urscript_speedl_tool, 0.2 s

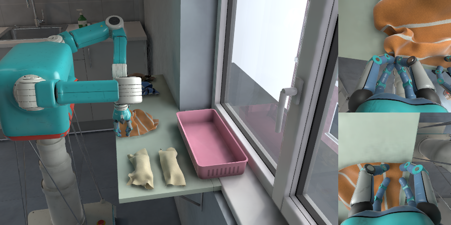R -220 755 1232, 0 100 -1, -82 0 57, 35, tips 0 -24 123, 23 0 123, 0 24 123, -24 0 123. L -244 724 1395, -2 100 0, 91 2 -42, 3, tips 0 8 122, 10 0 121, 0 -8 121, -7 0 122. Base. Camera 768, 0 47 88, 100 1 0

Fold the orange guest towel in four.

speedl(in_tool([0.000, -0.001, 0.009, 0.00, 0.00, 0.00]), a=5) # right
rq_move(185) # right
set_thumb([0.000, 0.000, 0.000]) # right
set_index([0.000, 0.000, 0.000]) # right
set_middle([0.000, 0.000, 0.000]) # right
set_ring([0.000, 0.000, 0.000]) # right
speedl(in_tool([0.000, 0.000, 0.000, 0.00, 0.00, 0.00]), a=5) # left
rq_move(255) # left
set_thumb([0.000, 0.000, 0.000]) # left
set_index([0.000, 0.000, 0.000]) # left
set_middle([0.000, 0.000, 0.000]) # left
set_ring([0.000, 0.000, 0.000]) # left
set_base([0.000, 0.000, 0.00])
